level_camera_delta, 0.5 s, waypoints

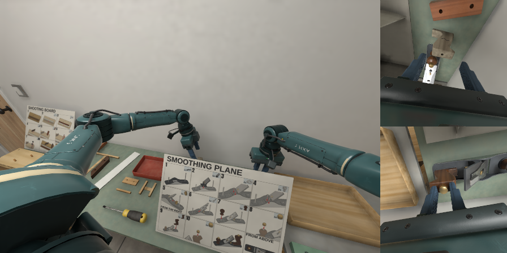R 310 472 376, 0 100 0, -99 0 17, 25. L 29 449 476, 33 94 -8, 24 0 97, 70. Base. Camera 597, 0 53 85, 100 0 0

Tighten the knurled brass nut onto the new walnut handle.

R501500500500563500476 L500500500 B500500500
